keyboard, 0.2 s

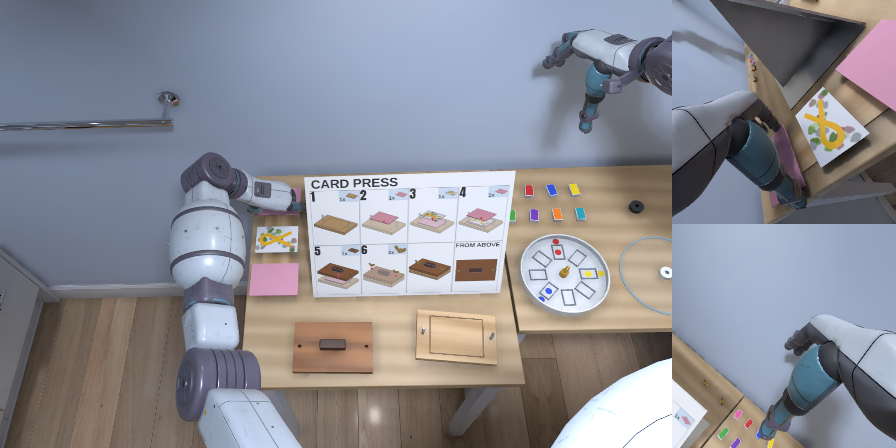R 388 775 713, -10 99 12, -25 -14 96, 119, tips 21 -14 152, 30 130 154, 6 130 155. L -192 1163 721, 1 94 34, -100 1 1, 74, tips 22 8 153, 21 -118 155, 9 -54 88. Base. Camera 1991, -4 87 50, 100 4 0

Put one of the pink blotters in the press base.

L> a1 r30 s6 i1 x15 middle 0 0 -3
